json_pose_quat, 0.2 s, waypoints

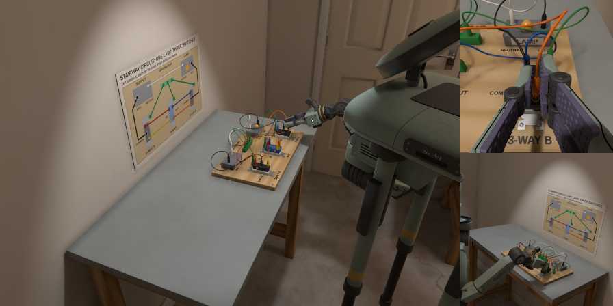R 721 -156 85, 76 45 -46, 51 -86 0, 7. Base. Camera -268 848 823, 69 -48 -54, -58 -81 -2
{"arm": {"position": [0.721, -0.156, 0.085], "rotation": [0.137, -0.824, -0.227, -0.501], "gripper": 0.007}, "base": [0.000, 0.000, 0.000]}

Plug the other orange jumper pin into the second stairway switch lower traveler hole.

{"arm": {"position": [0.719, -0.156, 0.082], "rotation": [0.138, -0.825, -0.227, -0.499], "gripper": 0.000}}
